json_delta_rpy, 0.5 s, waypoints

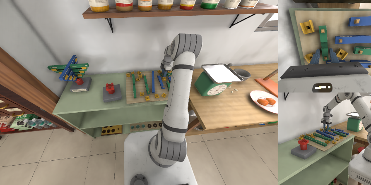R 656 -165 27, 1 0 -100, -100 -10 -1, 32. Base. Camera -1 142 610, 62 -7 -78, -11 -99 0

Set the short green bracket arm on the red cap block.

{"arm": {"position": {"x": 0.0, "y": -0.1, "z": 0.2}, "rotation": {"roll": 0.0, "pitch": -0.1, "yaw": 0.0}, "grip": 0.00}, "base": {"forward": -0.3, "left": 0.0, "turn_left": 0.0}}
